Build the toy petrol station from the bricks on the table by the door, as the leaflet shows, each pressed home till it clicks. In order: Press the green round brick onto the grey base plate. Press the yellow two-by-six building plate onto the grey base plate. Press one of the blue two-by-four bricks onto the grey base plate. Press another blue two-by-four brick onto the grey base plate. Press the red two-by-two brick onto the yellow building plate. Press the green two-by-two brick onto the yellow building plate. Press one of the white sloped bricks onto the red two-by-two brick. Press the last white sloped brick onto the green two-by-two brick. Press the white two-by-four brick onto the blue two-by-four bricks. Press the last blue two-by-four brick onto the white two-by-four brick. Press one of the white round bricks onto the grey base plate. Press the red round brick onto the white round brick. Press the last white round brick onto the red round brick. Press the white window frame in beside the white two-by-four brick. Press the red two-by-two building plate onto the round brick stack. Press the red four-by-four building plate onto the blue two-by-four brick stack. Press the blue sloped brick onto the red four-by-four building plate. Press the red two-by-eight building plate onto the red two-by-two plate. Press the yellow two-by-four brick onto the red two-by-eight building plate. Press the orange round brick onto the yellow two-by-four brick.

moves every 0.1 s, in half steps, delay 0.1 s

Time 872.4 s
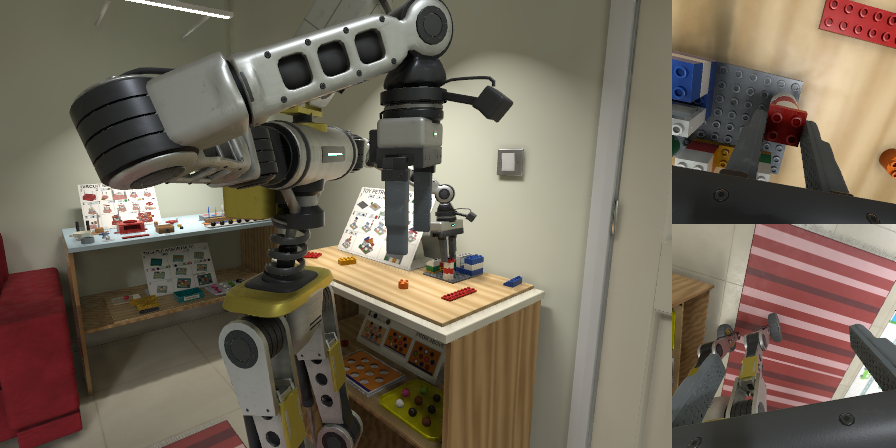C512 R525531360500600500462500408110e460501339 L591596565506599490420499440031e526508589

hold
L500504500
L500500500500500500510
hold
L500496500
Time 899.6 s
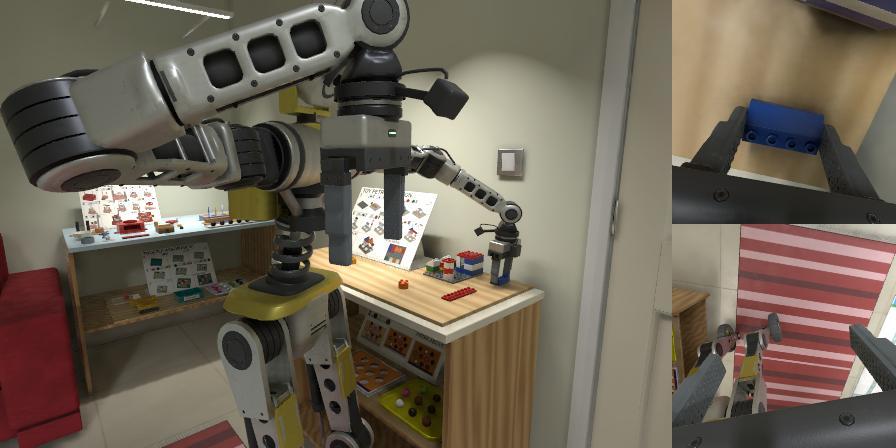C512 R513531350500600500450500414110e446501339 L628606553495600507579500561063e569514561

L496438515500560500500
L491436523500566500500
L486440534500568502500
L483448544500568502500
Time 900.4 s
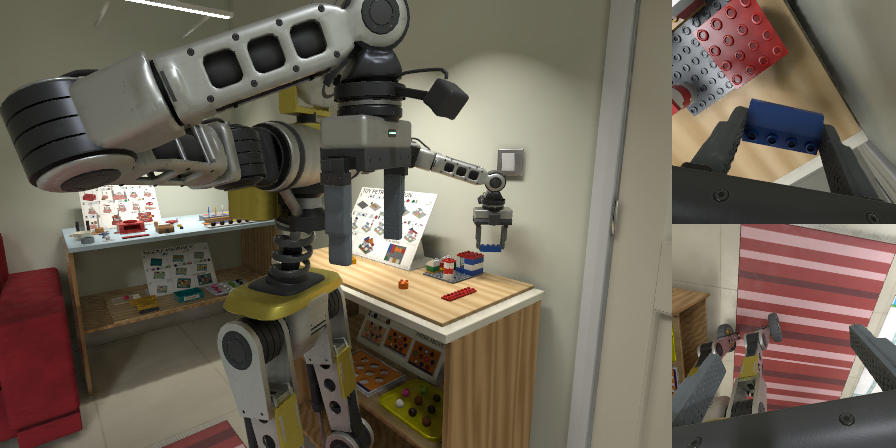C512 R513531350500600500450500414110e446501339 L622584569503600509595500470063e551509574

L473500562500568502500
L475510563500566500500
L485522546500556500500
L493532527500540500500
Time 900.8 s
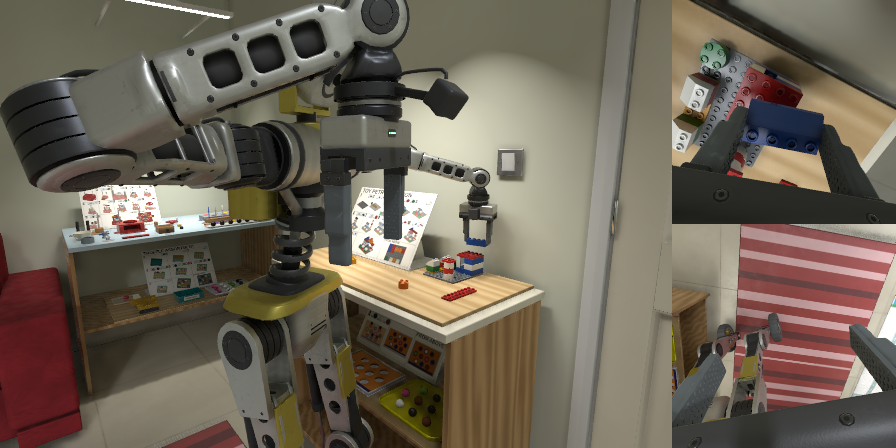C512 R513531350500600500450500414110e446501339 L617585582506600506570500429063e545509577

L501530510502522500500
L500522504
L500512500
hold
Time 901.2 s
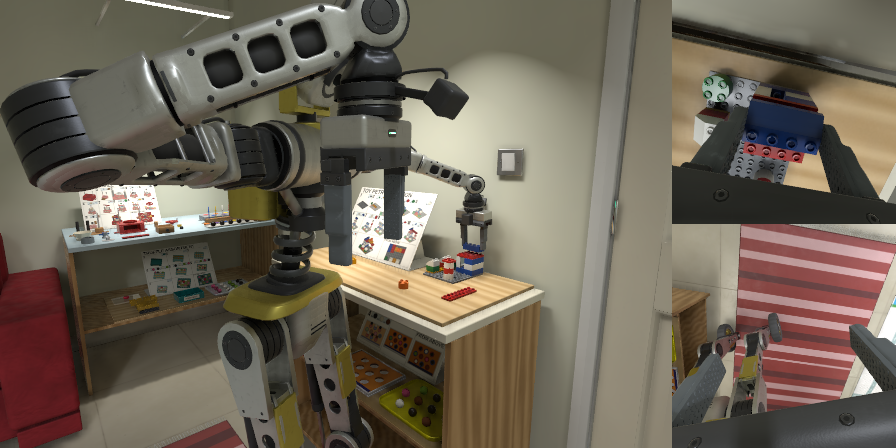C512 R513531350500600500450500414110e446501339 L617590584507600506560501420063e546509576

hold
hold
L500502500498500502500
L500504500
L500506500500500502500
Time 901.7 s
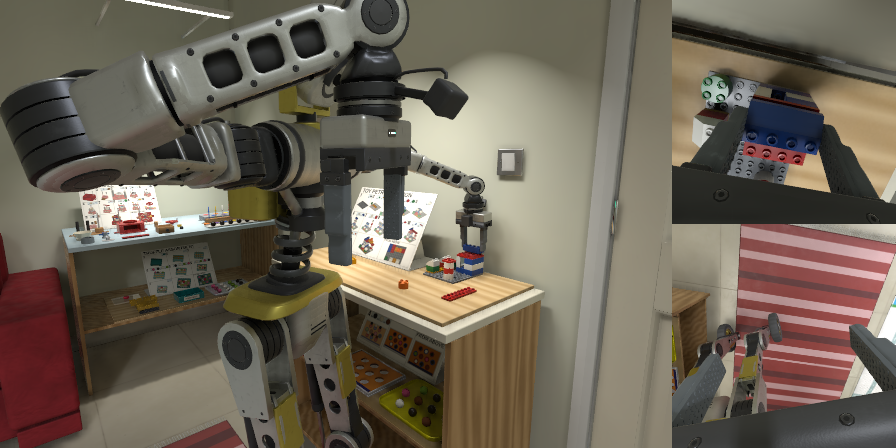C512 R513531350500600500450500414110e446501339 L617591584506600505560501420063e547509576

L498506500
L500506500
L502504502
L500510502
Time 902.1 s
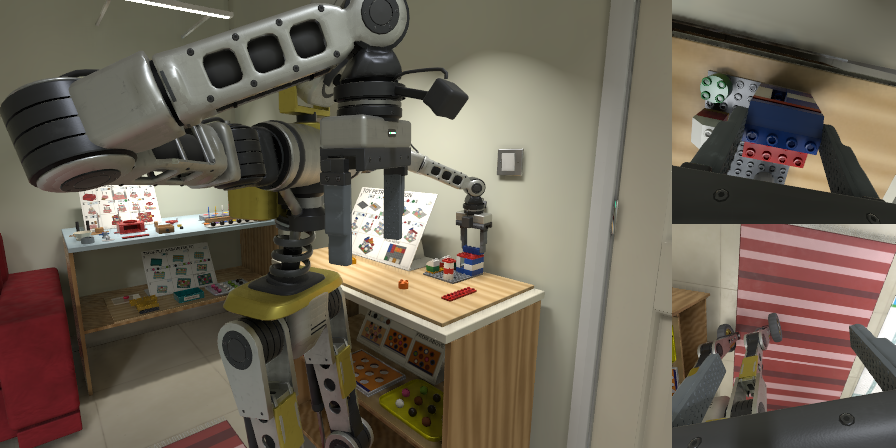C512 R513531350500600500450500414110e446501339 L617592584506600506560501420063e548509576

L500516500
L500522500
L500526500
hold
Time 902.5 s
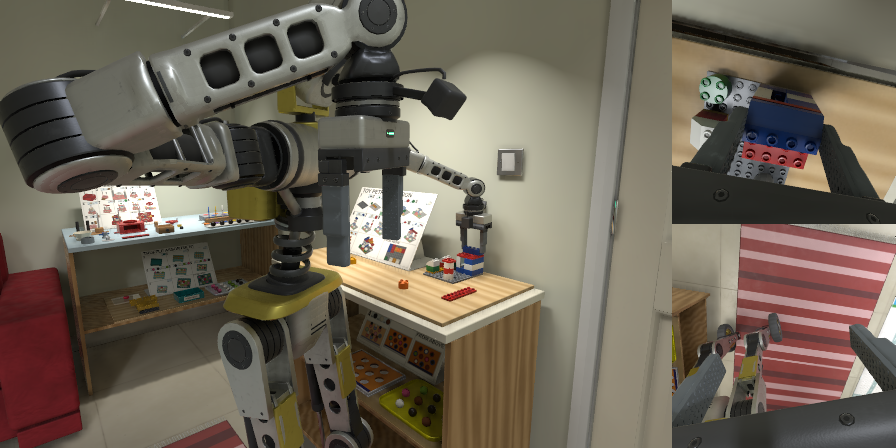C512 R512531350500600500450500414110e446501339 L617593584506600506560501420063e548509575

hold
hold
L500510502
L500502502500500502510
L500500502
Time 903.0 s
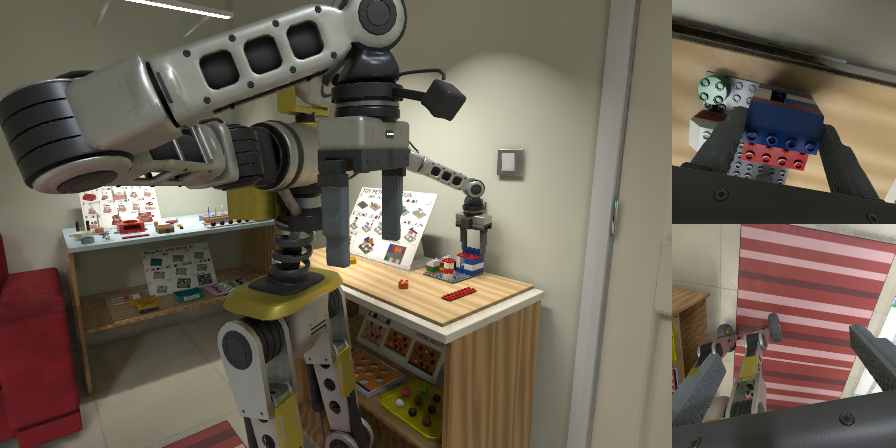C512 R512531350500600500450500414110e446501339 L617593584506600505560501420064e548509576

L500498500
hold
L500496498
L500482500
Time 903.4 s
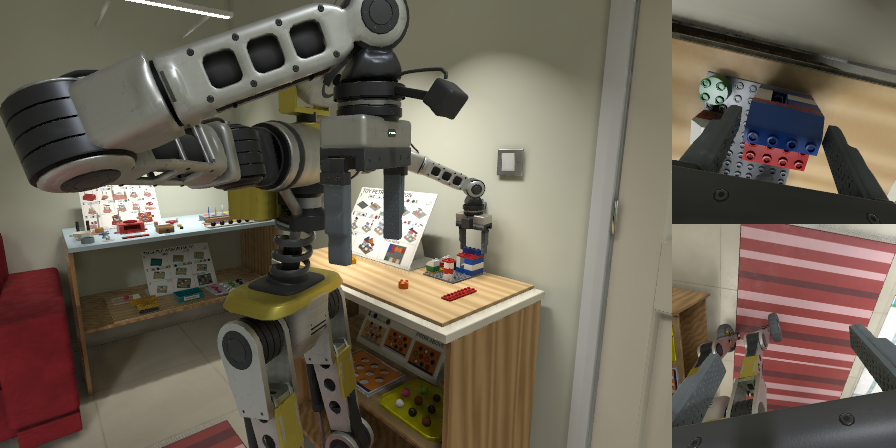C512 R513531350500600500450500414110e446501339 L617593584506600506560501420073e548509576

L499464494
L496456468498502502500
L494460436498506502500e483502506
L495474412498510502500e492504503
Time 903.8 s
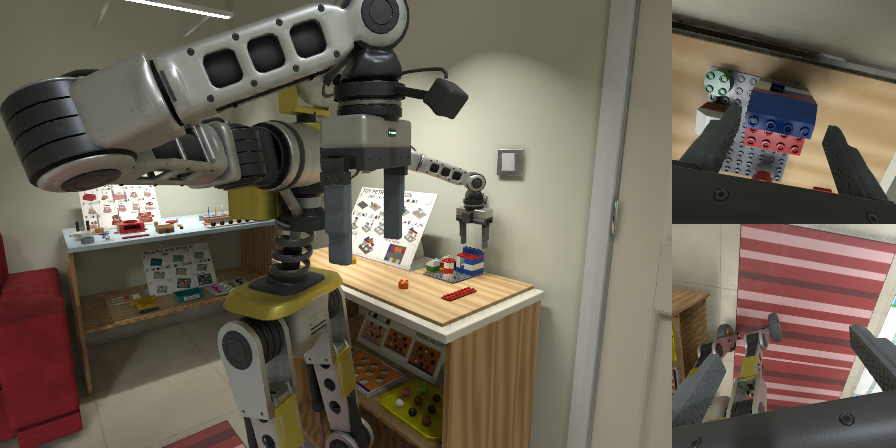C512 R513531350500600500450500414110e446501339 L616585579505600505559501419073e544509577

L498488398498510502474e508502497
L501496389497510504500e523498491
L503500389497510504500e533500486
L503500391496510502500
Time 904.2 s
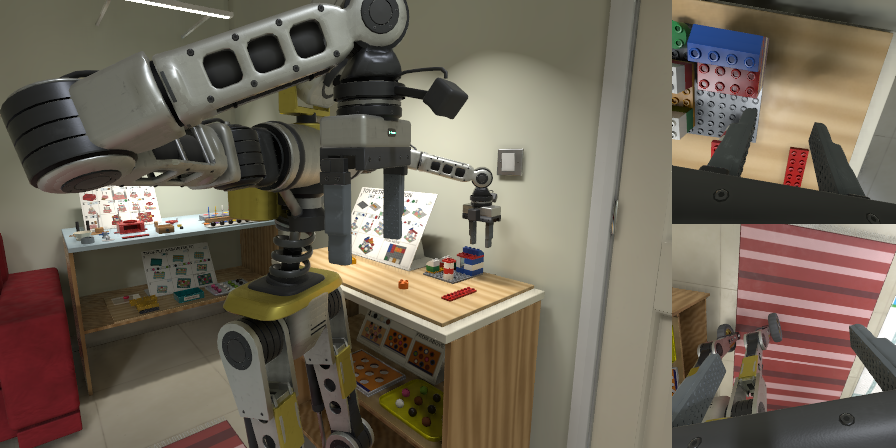C512 R513531350500600500450500414110e446502339 L616583557503600503553501415047e548509575

L503500391496508502500
L503500389498508502500
L503502391498510504500
L502506397497510504500
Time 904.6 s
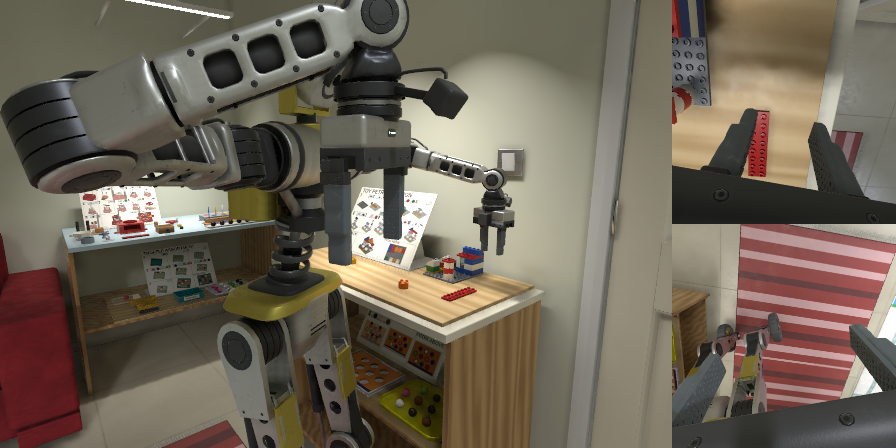C512 R513531350500600500450500414110e446502339 L616583534502600502547501412047e558509570

L501512409496508502500
L500520434498506500500
L501524460498504500500
L500518482
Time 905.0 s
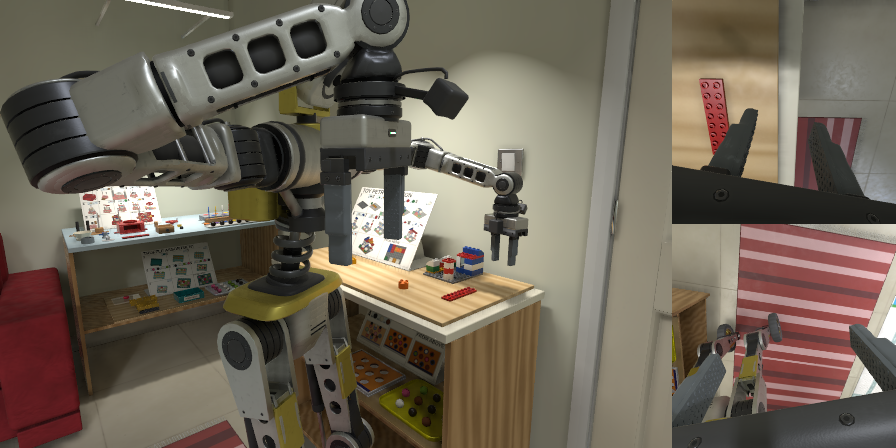C512 R513531350500600500450500414110e446502339 L616586517500600500542500409047e566510564

hold
L500500500500502500500
hold
hold
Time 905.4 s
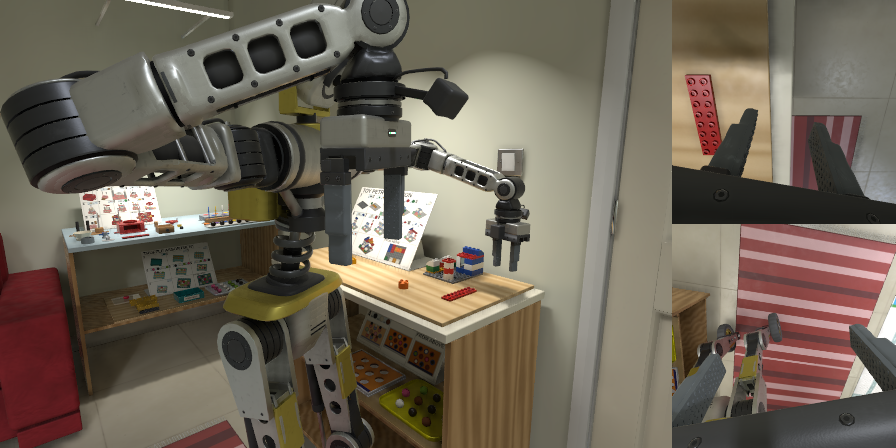C512 R513531350500600500450500414110e446502339 L616587516500600500541500409047e567510563

B499500501
B496500509
B489500524
L498500502 B482499540
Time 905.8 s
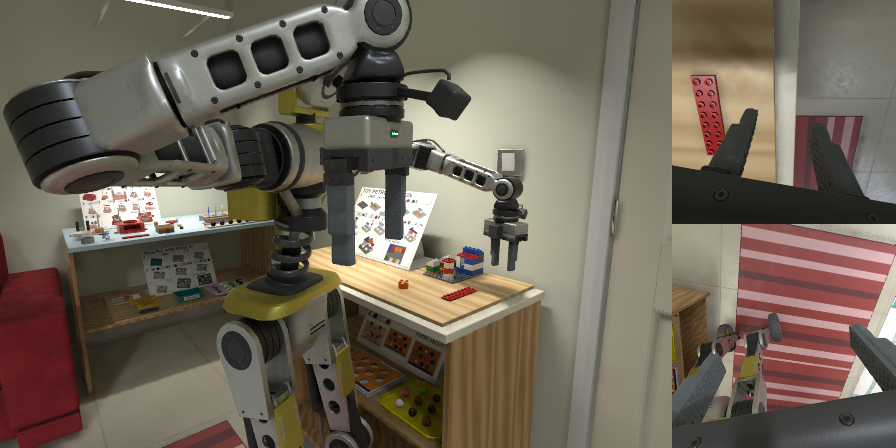C512 R515531352500600500452500412110e448502339 L613587520500600500544500410047e562510567

R500498504 B476499554
L496498502 B472498564
L498500502500498500500 B469498569
B469498568
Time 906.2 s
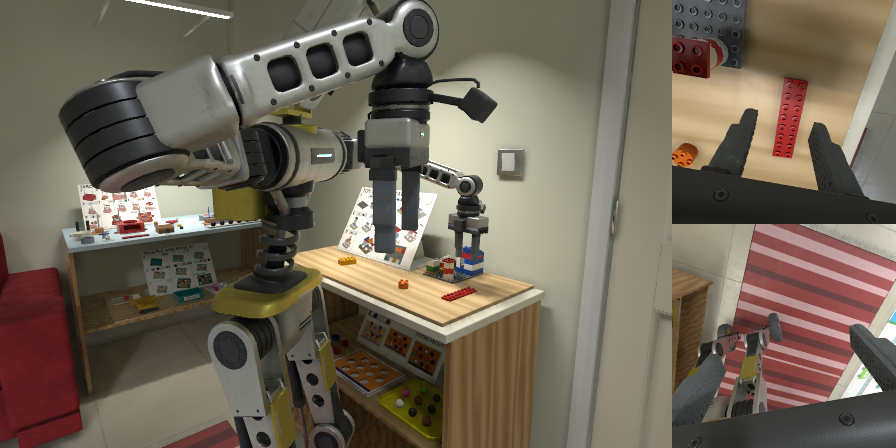C512 R524531366500600500469500405110e462502340 L590587549500600500560500420047e532510585

B472499564
B476499555
B482499542
L502500498 B489499525
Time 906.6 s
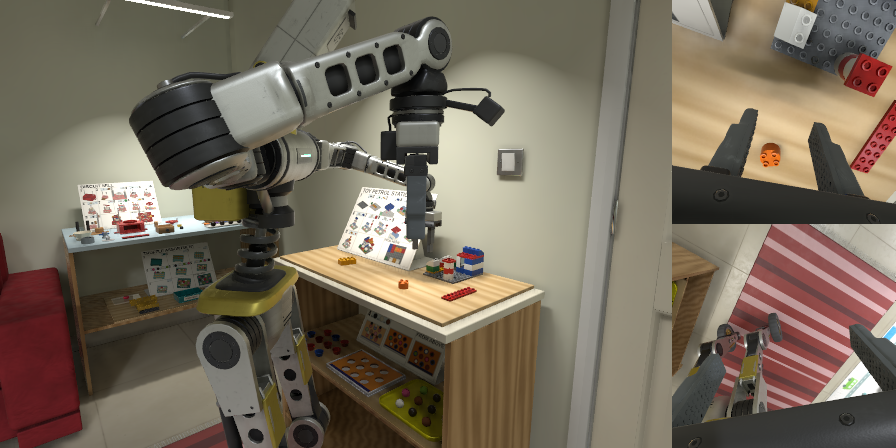C512 R530531379500600500485500401110e473502344 L565587571500600500572500431047e502510597

hold
R502502496 L505500495500502500500
L504500498
R498500500
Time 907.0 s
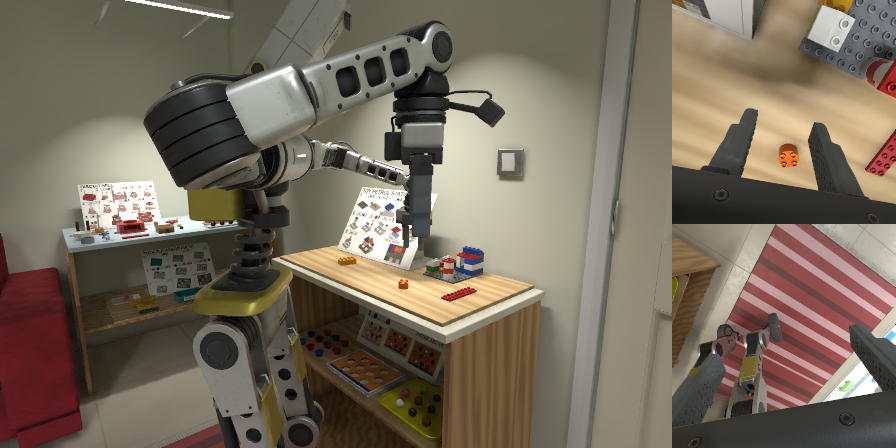C512 R531531380500600500486500401110e474502344 L564587572500600500573500431047e499510597

hold
hold
hold
L510500485500502500500
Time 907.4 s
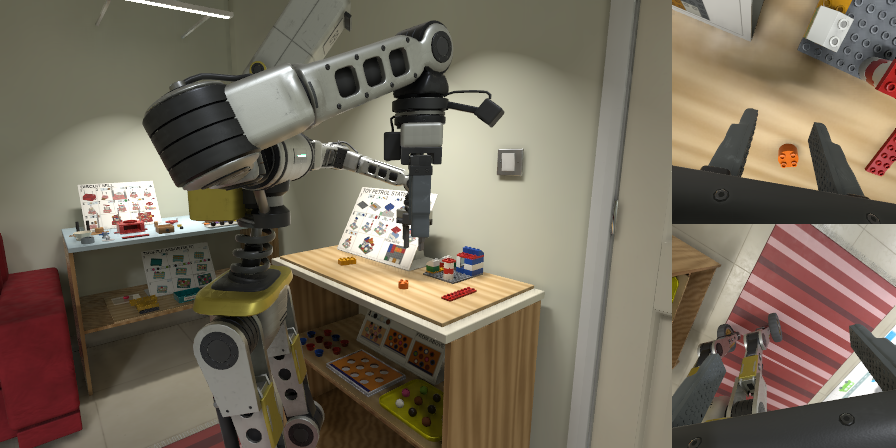C512 R531531380500600500487500401110e474502344 L563587572500600500573500431047e499510598

L522500467500504500500
L536500447500506500500
L546502432500506500500
L553504419500508500500
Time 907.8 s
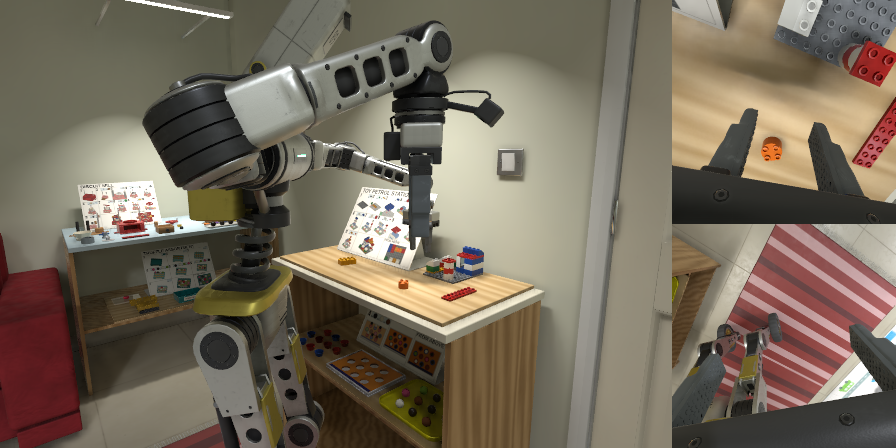C512 R530531380500600500487500401110e474502344 L570587562500600500570500429047e509511594

L556508415500508500500
L556512413500508500500
L556518415500508500500e573510441
L555530419500510500500e569514435
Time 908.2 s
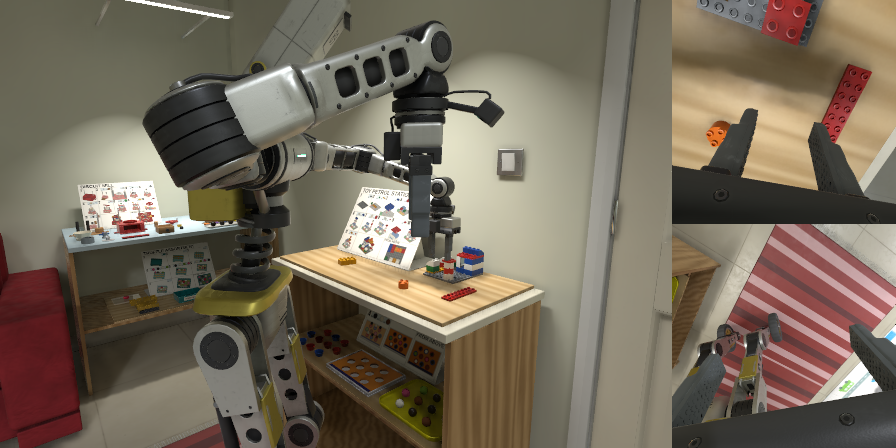C512 R530531380500600500487500401110e474502344 L581589546500600500566500425047e521513586

L551542425500510498500e562522432
L536552445500508498500
L520554469
L509540489500504500500
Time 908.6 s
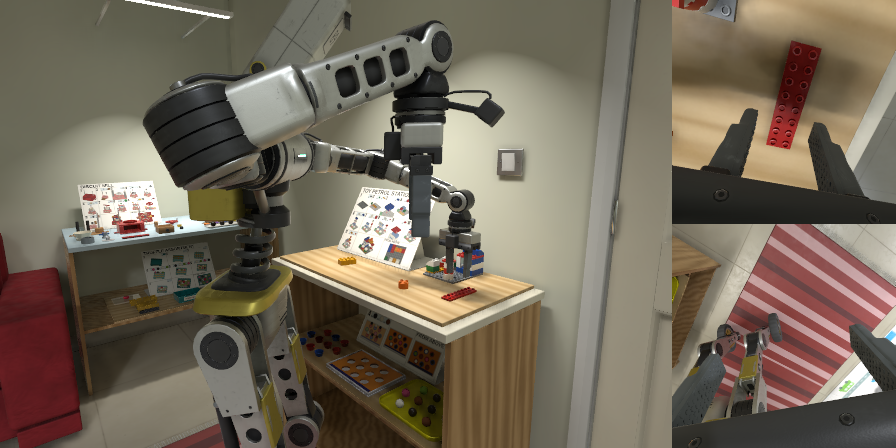C512 R531531380500600500487500401110e474502344 L590600531500600500561500421047e535519570

L504524498
L500510500500500498500
hold
hold
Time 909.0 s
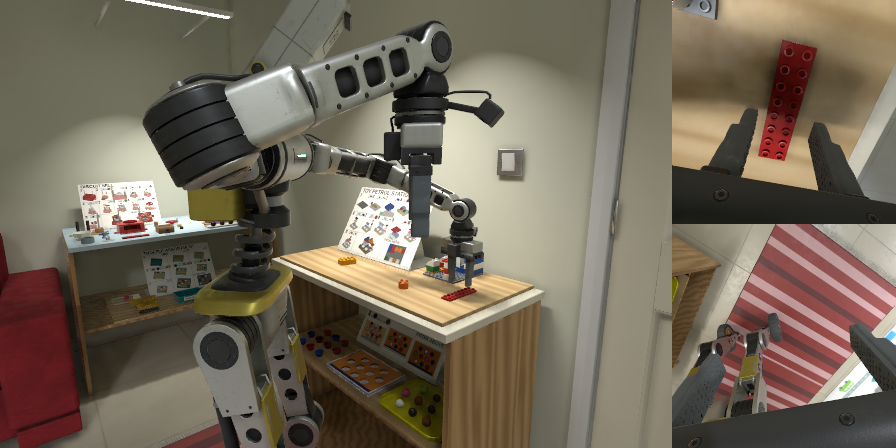C512 R530531380500600500487500401110e474502344 L590603531500600500561500421047e535520569

L500500502
L500504502
L502522502
L502540502
L502538500
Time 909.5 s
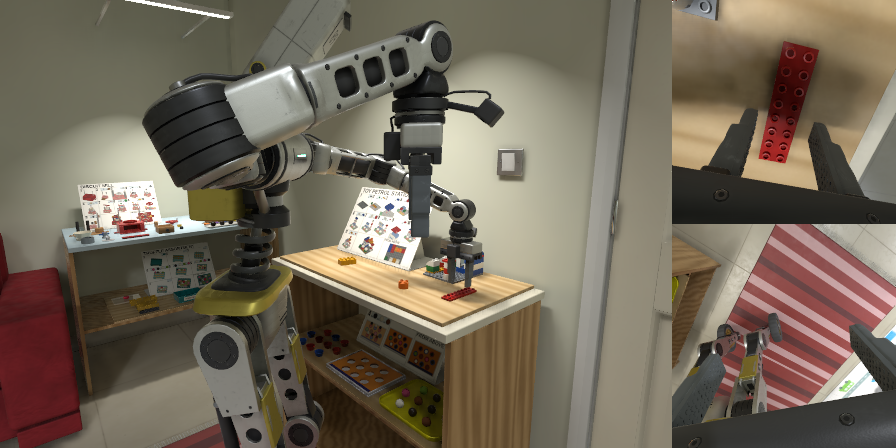C512 R530531380500600500487500401110e474502344 L590606531500600500561500421047e536523568

L500524500
L500514500
L500510500500500500460
L500504500500500500460
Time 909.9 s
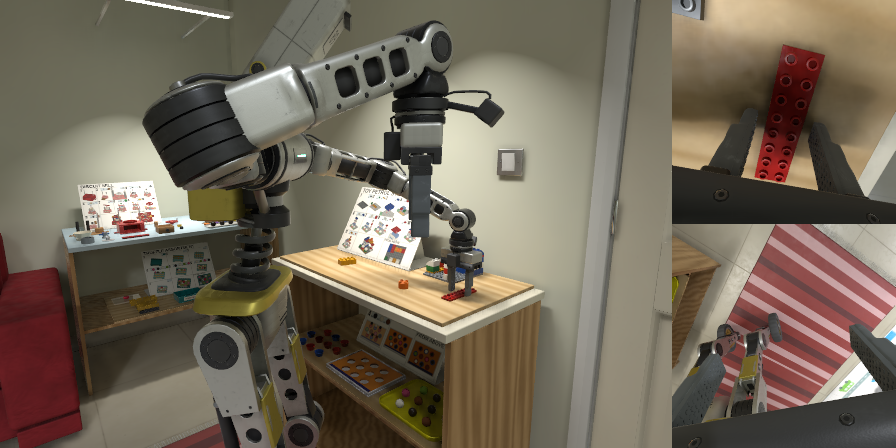C512 R530531380500600500487500401110e474502344 L591612531500600500561500421047e536525566

L500500500500500500463
hold
L500496500
L500478500
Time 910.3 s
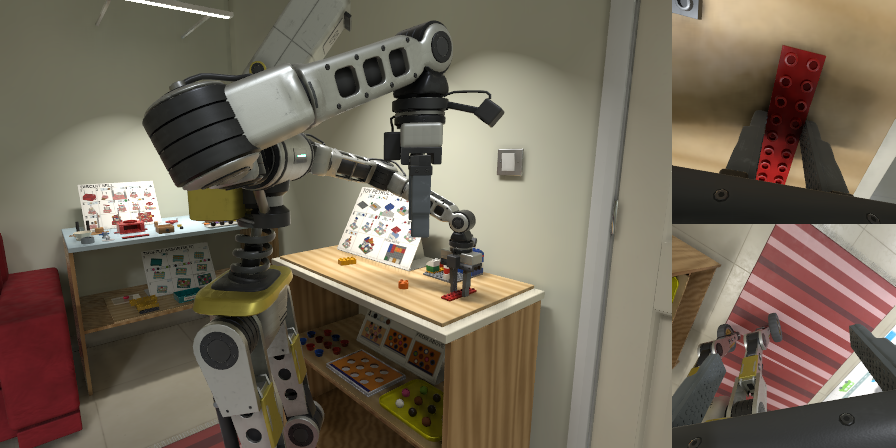C512 R530531380500600500487500401110e474502344 L590612531500600500561500421031e536525566

L500456502
L503430512e494462521
L505410526e491452527
L510406547
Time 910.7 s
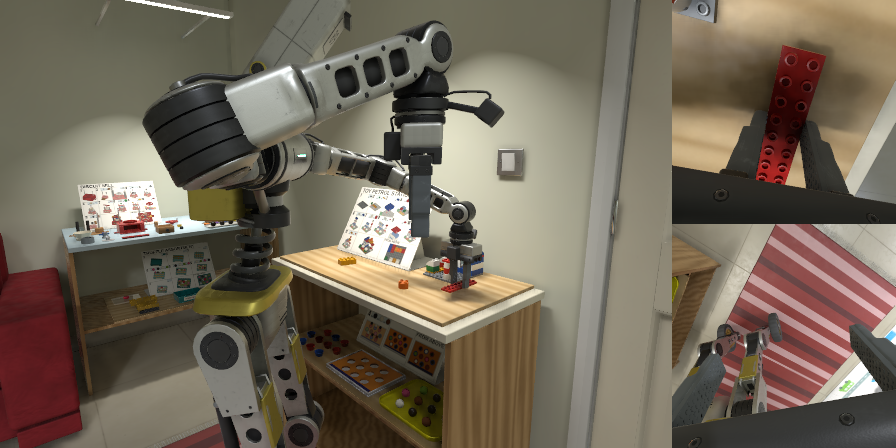C512 R531531380500600500487500401110e474501344 L591600533501600500561500421031e534518571

L515414571500502502500
L521434592
L525454606
L528476614
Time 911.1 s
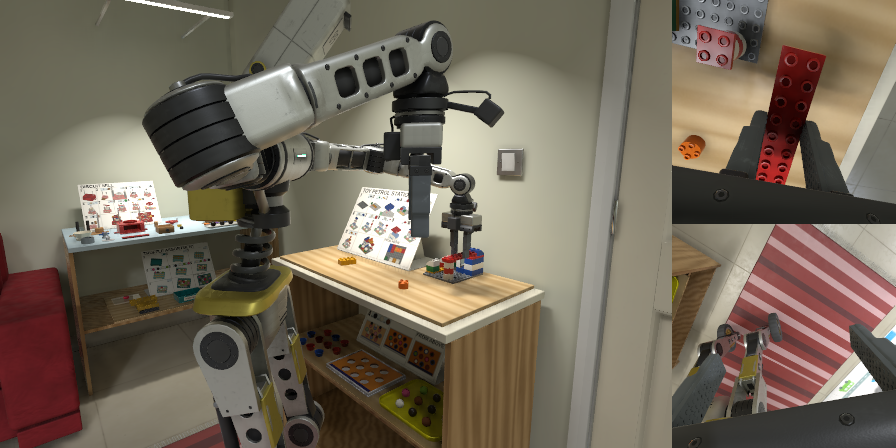C512 R530531380500600500487500401110e474502344 L595584549500600500560500420031e530512577

L525494612e495496505
L518520584
L512538553
L507540523502502498500
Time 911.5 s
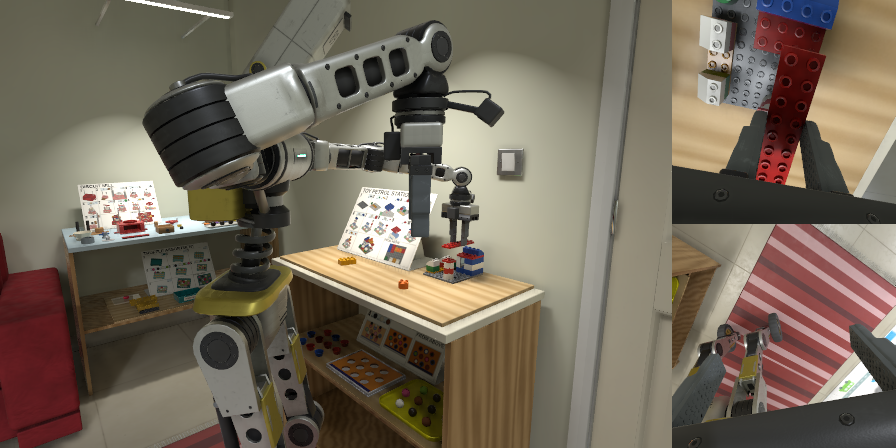C512 R530531380500600500487500401110e474502344 L599585570499600500560500420031e530514577

L503526508
L500512500
L500504500
hold
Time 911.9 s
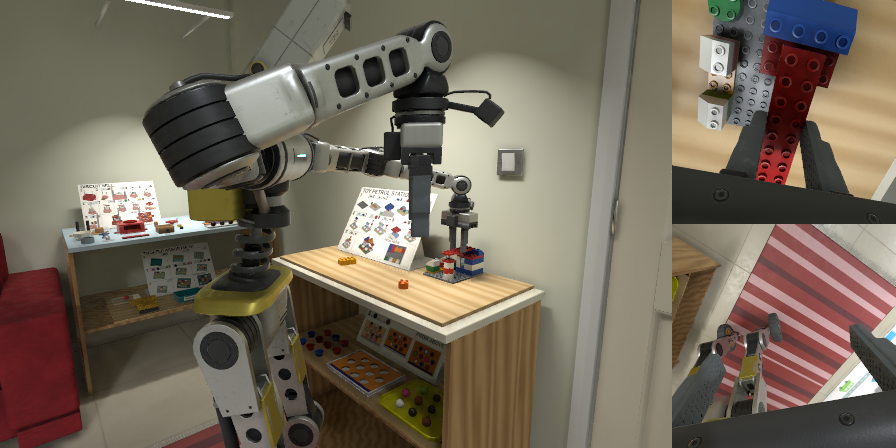C512 R530531380500600500487500401110e474502344 L600590572500600500560500420031e530516577

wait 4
L502500498
hold
hold
hold
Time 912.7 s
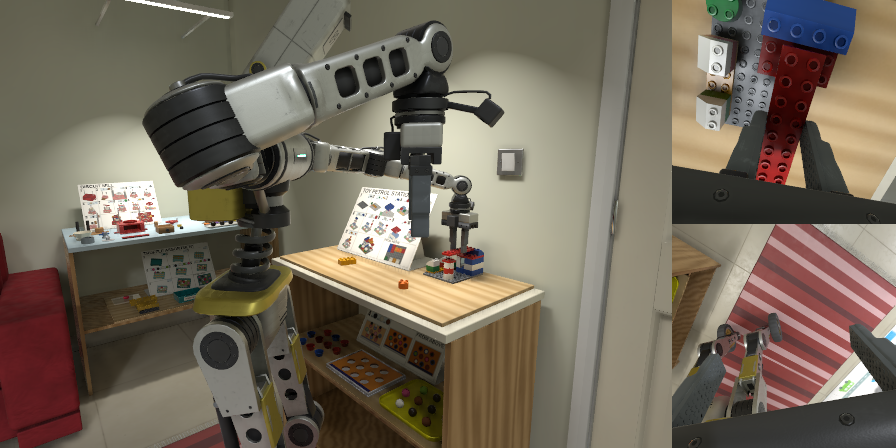C512 R530531380500600500487500401110e474502344 L600590571500600500560500420031e531516576

L500510502500500502500
L500520502
L502518500
L504508502
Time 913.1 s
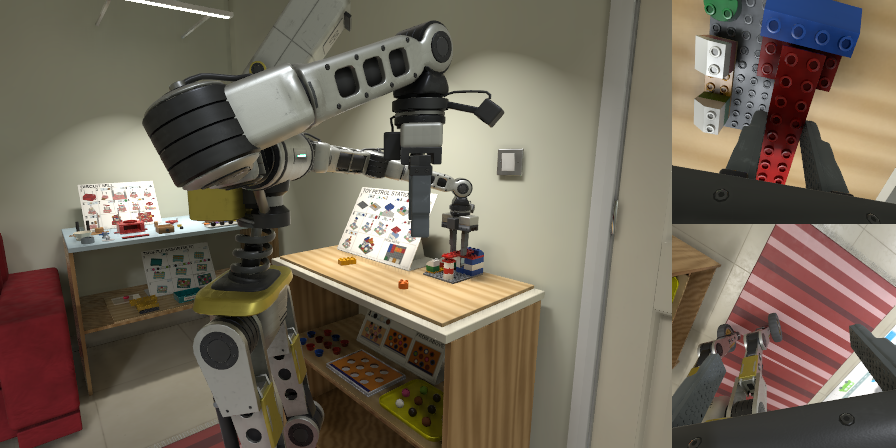C512 R531531380500600500487500401110e474502344 L600593572499600500560501420031e532517575

L504504502
L502506502
hold
L500504502
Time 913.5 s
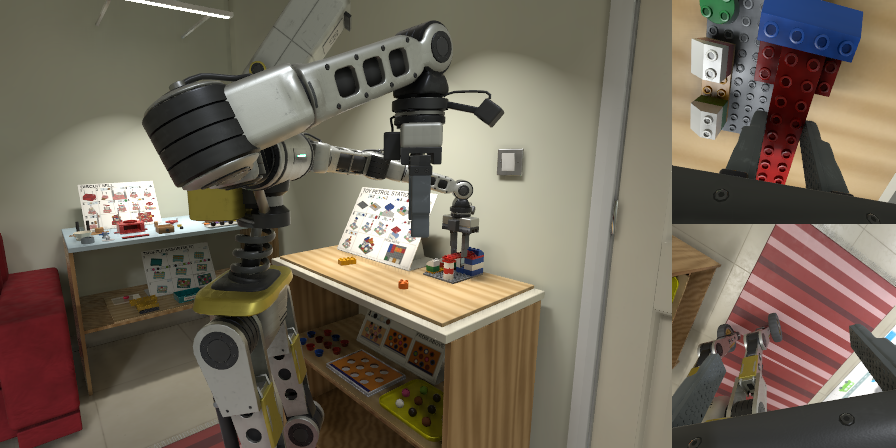C512 R530531380500600500487500401110e474502344 L601593572499600500560500420031e532518574

L500510502
L500518502
L500522502502500500500
L500528502
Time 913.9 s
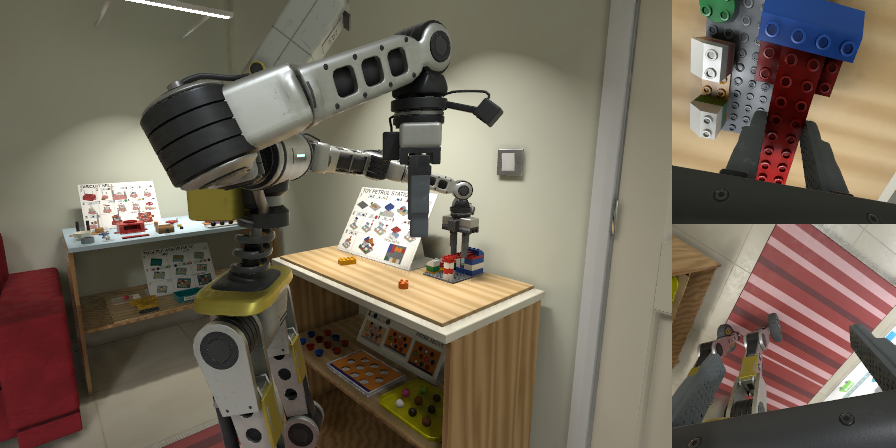C512 R530531380500600500487500401110e474502344 L601593572500600500560500420031e532518574

hold
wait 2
L500528502
L500532502
hold
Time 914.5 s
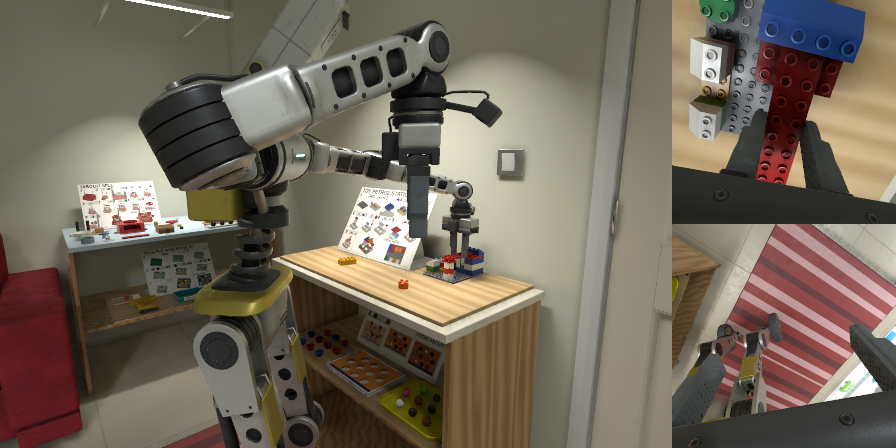C512 R530531380500600500487500401110e473502344 L601594572500600500560500420031e533519573

hold
L500516502
L500502502500500502510
L500500502
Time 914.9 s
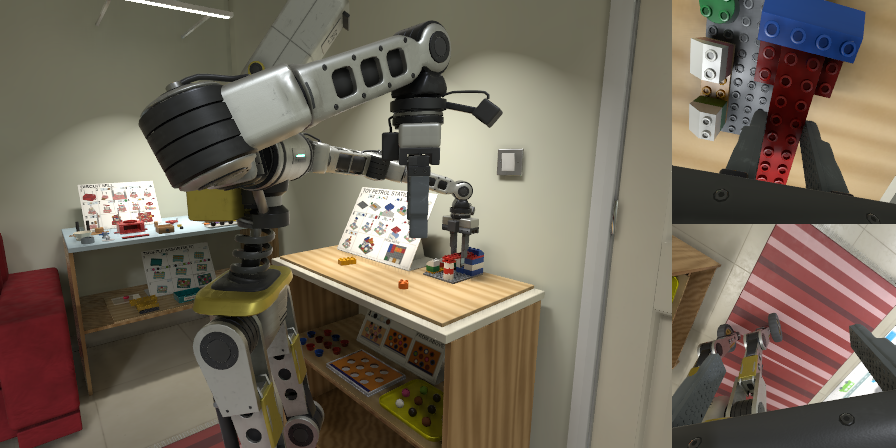C512 R530531380500600500487500401110e473502344 L601594572499600501560501420041e532518574

hold
hold
L500496500
L500486500
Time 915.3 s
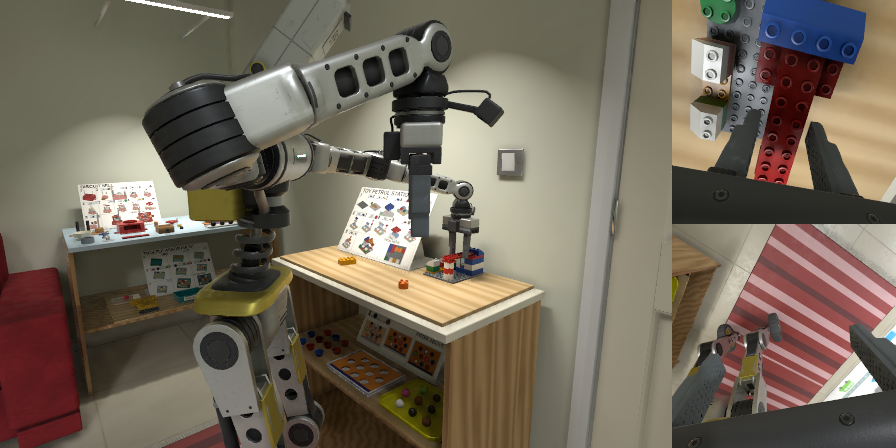C512 R530531380500600500487500401110e474502344 L601594572499600501560501420041e532518574

L500476500
L500478500
L500490500500500500472
L500500500
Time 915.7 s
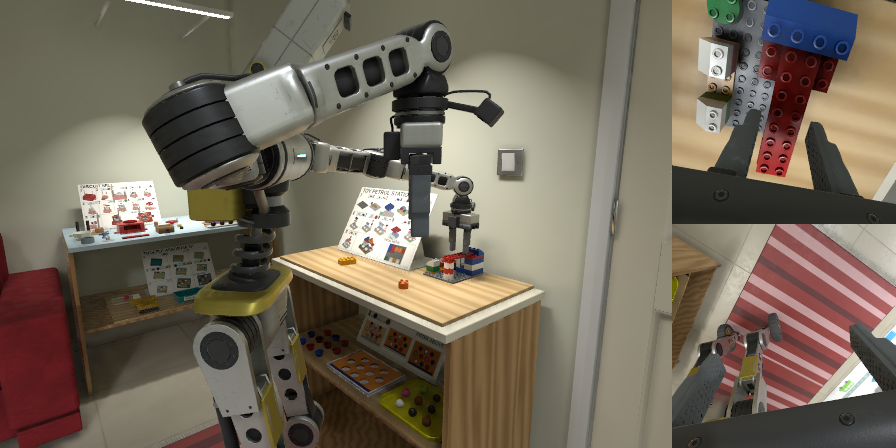C512 R530531380500600500487500401110e474502344 L601590572499600501560501420039e532517575

L500504500498500498500
L498508500
L498512500
L500518500
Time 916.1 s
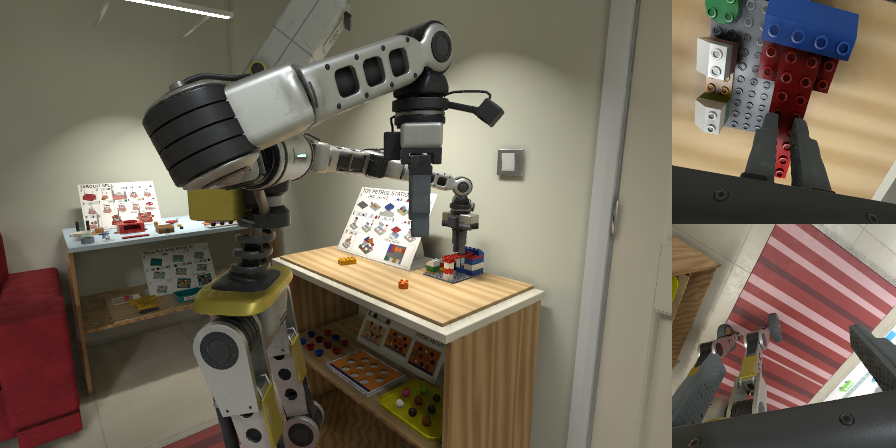C512 R530531380500600500487500401110e474502344 L601591572500600500560500420013e531517575

L502518500
L500522500
L500528500
hold
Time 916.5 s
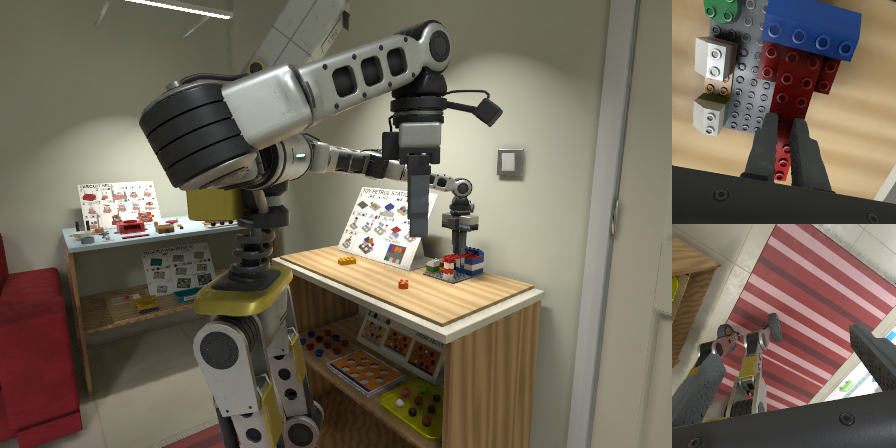C512 R530531380500600500487500401110e474501344 L601592572500600500560500420013e532518574

hold
hold
L500532500
L500534500
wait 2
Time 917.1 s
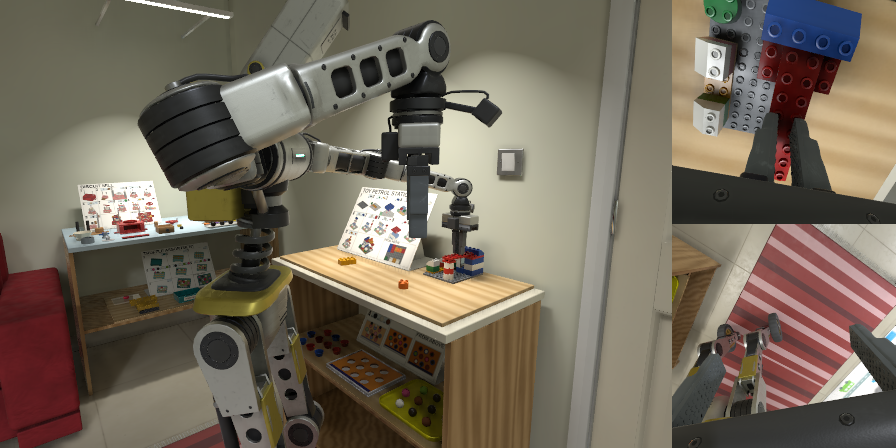C512 R530531380500600500487500401110e473502344 L601592572500600500560500420013e532518574

L500538500
L500540500
hold
hold
L500544500
L500546500
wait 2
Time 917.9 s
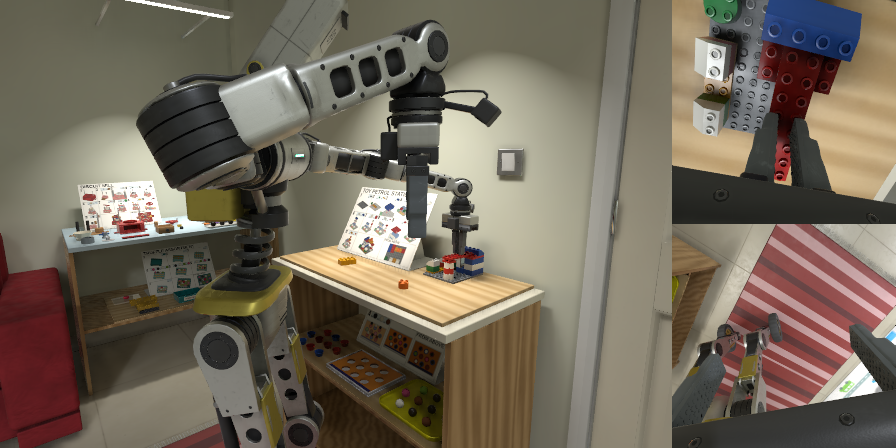C512 R529531380500600500487500401110e473502344 L601592572500600499560500420013e532518574

L500524500e498498502
L500504500
L500492500
L498484496
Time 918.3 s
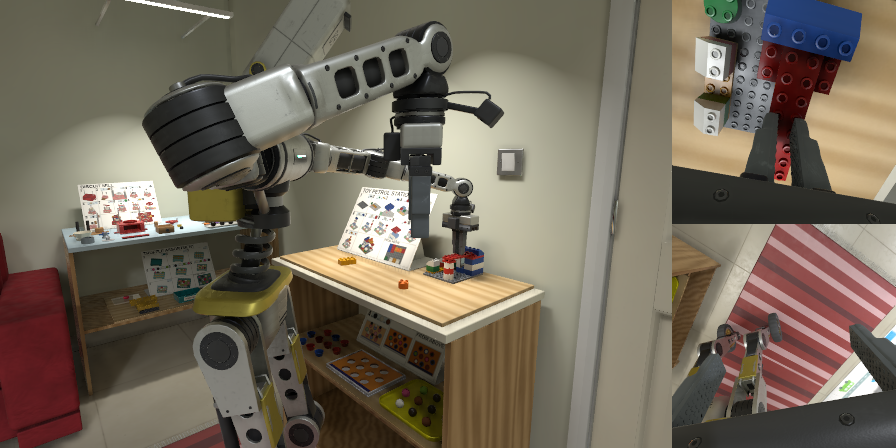C512 R531531380500600500487500401110e474502344 L601591572499600500560500420013e532517575

L482484486
L467492474
L458500469
L460502471
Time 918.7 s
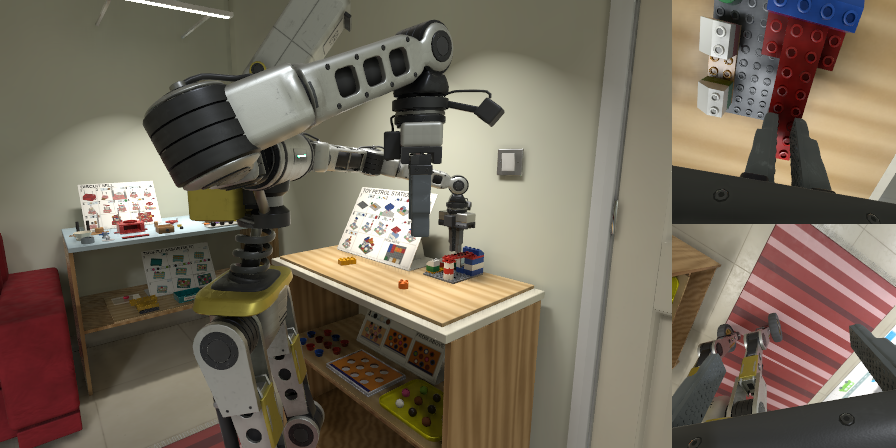C512 R531531380500600500487500401110e474502344 L595589567500600500560500420013e527514581

L476502481
L491500493
hold
hold
L500500498500500500531
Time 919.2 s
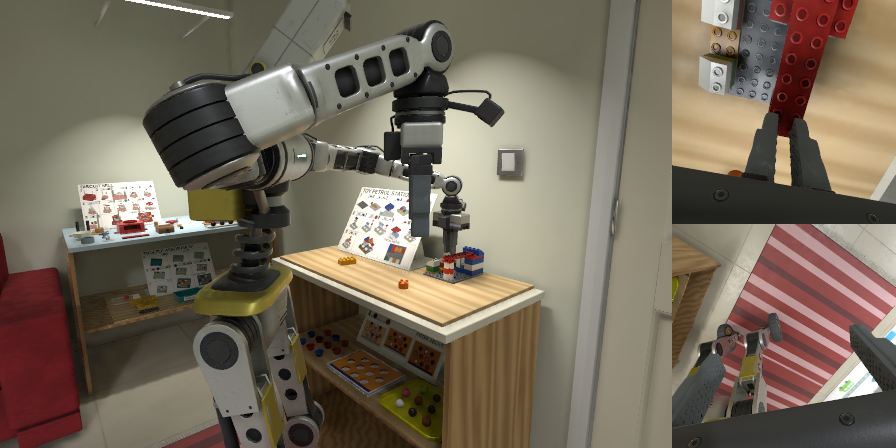C512 R531531380500600500487500401110e474502344 L591589565500600500560500420013e524514583

hold
hold
hold
L500504500
L500516500
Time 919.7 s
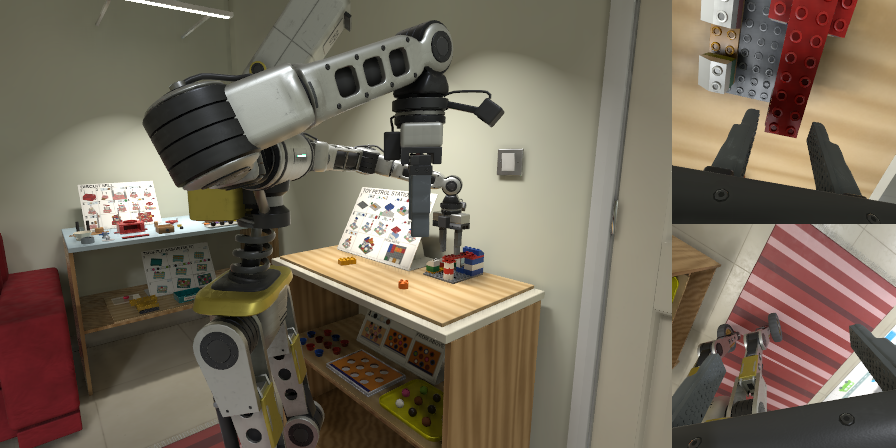C512 R530531380500600500487500401110e474502344 L591589565500600500560500420044e524514583

L500528500500502500500
L500532500
L500528500
L500516500
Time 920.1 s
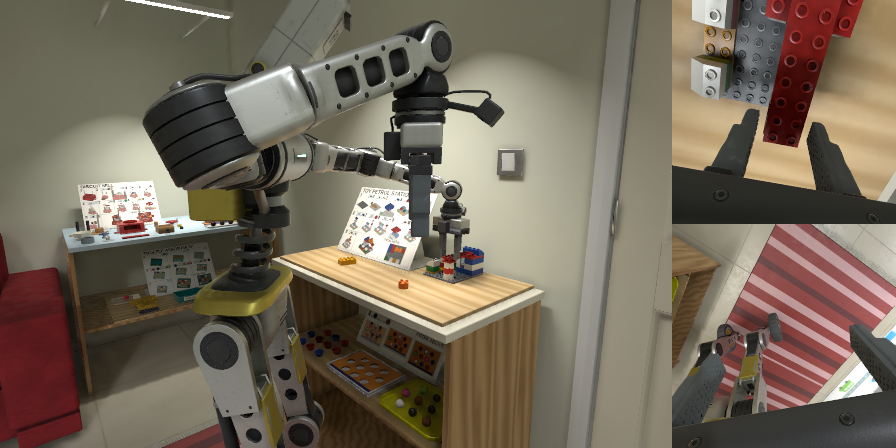C512 R530531380500600500487500401110e474502344 L591595565500600500560500420044e525516581

hold
hold
L500500500500500500460
L500500500500500500460
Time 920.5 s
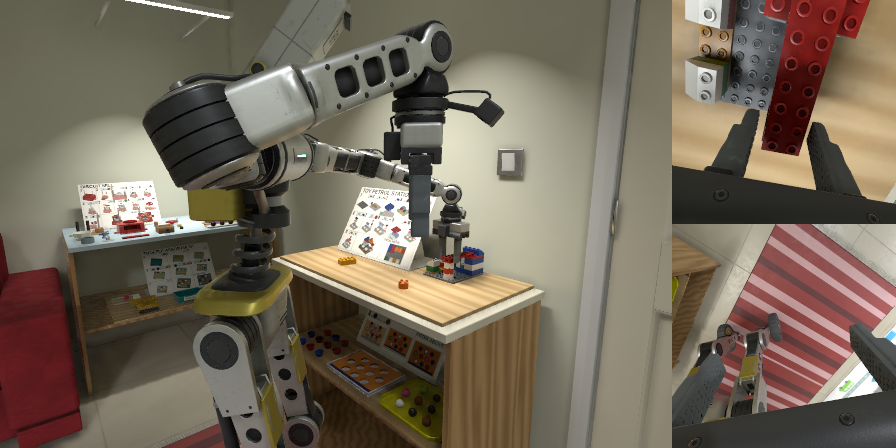C512 R530531380500600500487500401110e474502344 L591596565500600500560500420032e525517581

L500500500500500500468
hold
L500502500
L500506500
L500512500
L500520500
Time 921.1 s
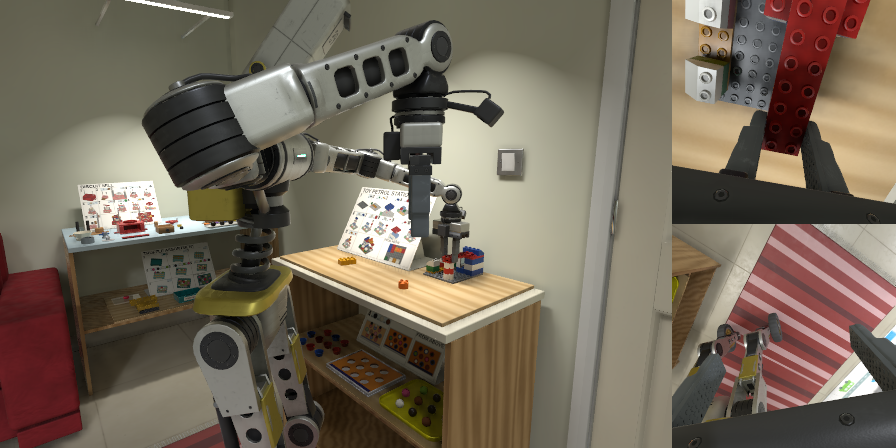C512 R530531380500600500487500401110e474502344 L591596565500600500560500420031e526517581

L500526500
hold
hold
hold
L500516500
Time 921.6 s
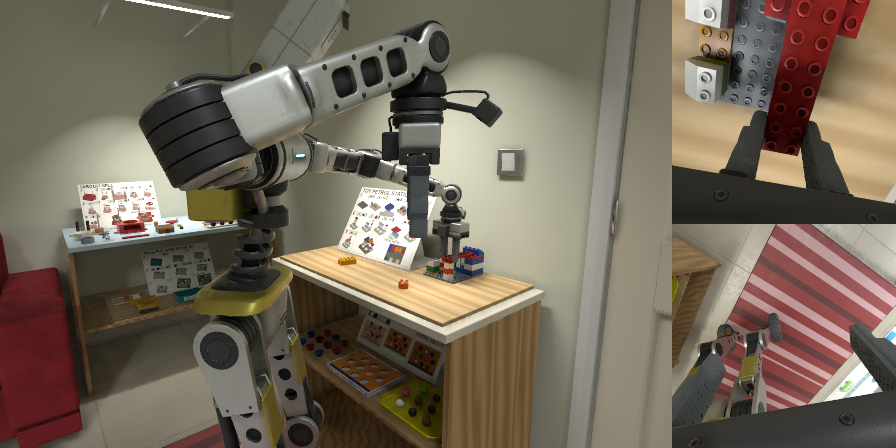C512 R530531380500600500487500401110e473502344 L591596565500600500560500420031e526517581

L500506500498500502500
L500504500495500509500
L498504500490500515500
L498504500492500513500
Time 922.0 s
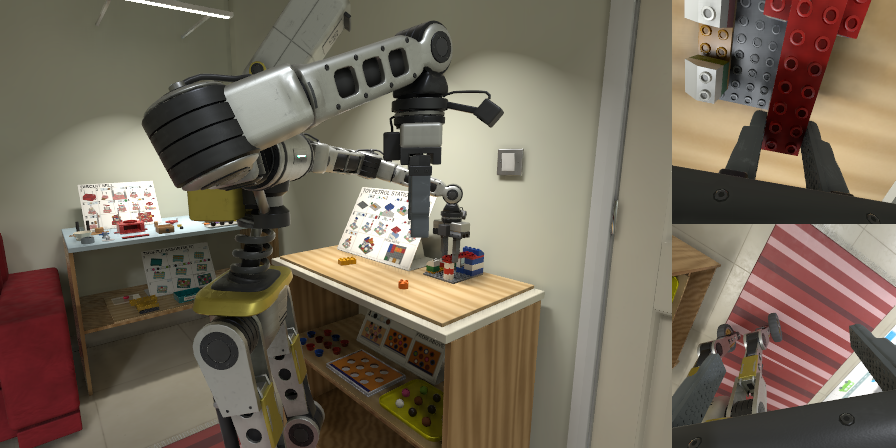C512 R530531380500600500487500401110e474502344 L591596565496600497560500420031e527518580

L498506500495500507500
L500506500
hold
L500506500498500502506
hold
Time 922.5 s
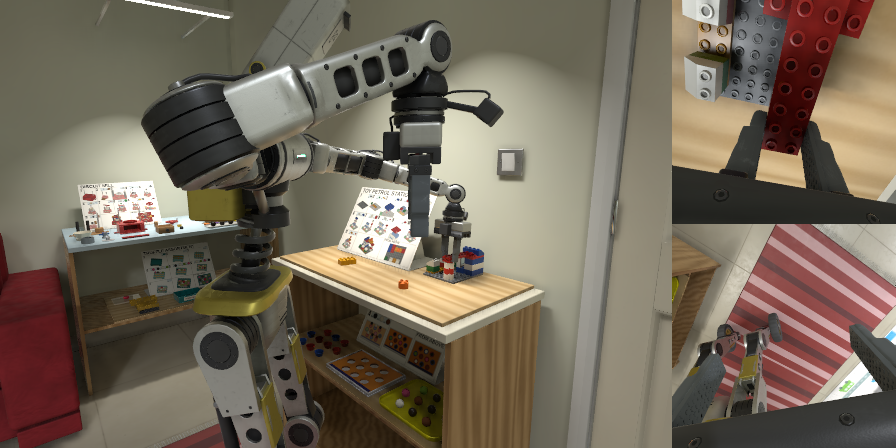C512 R530531380500600500487500401110e474502344 L591596565494600495560500420031e528518579

L498508500
L498512500
L500518500
L500522500e507502493
